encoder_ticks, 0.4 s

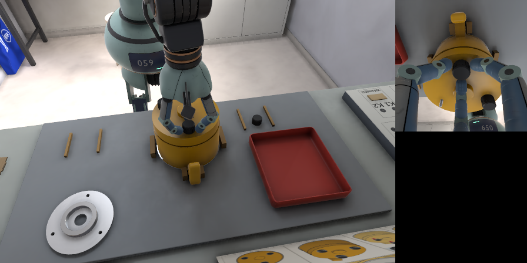R joints -9 31 91 -1 50 134, 523 83 145, 0 0 -100, -56 -83 0, 30, tips 0 -23 146, 20 12 147, -20 12 146. Torso joints 273. Base. Camera 881 52 518, -66 9 -74, 16 99 -2
1948,2398,3081,2031,2619,3573,30,0,-23,146,20,12,147,-20,12,146,273,0,0,2048

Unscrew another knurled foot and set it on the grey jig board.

1947,2398,3082,2031,2619,3566,20,0,-17,146,16,9,147,-16,10,146,273,0,0,2048
